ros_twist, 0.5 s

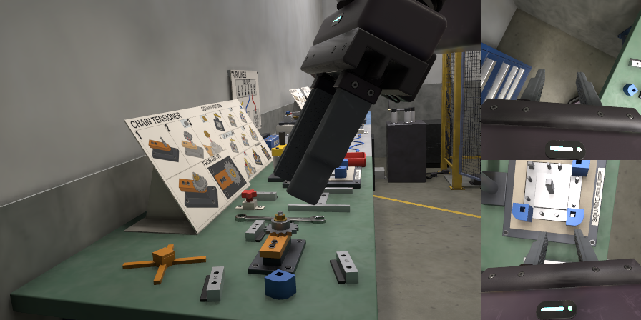R 137 -496 111, -7 -47 -88, -98 19 -2, 41. L 411 350 253, 50 0 -87, 0 -100 0, 48. Base. Camera 468 627 319, -5 -98 -18, -99 7 -8

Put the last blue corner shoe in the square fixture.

right_twist: {linear: {x: 0.168, y: 0.190, z: 0.007}, angular: {x: 0.21, y: -0.24, z: 1.03}}
right_gripper: {position: 0.041}
left_twist: {linear: {x: 0.000, y: 0.001, z: 0.000}, angular: {x: 0.00, y: 0.00, z: 0.00}}
left_gripper: {position: 0.048}
cmd_vel: {linear: {x: 0.000, y: 0.000}, angular: {z: 0.000}}
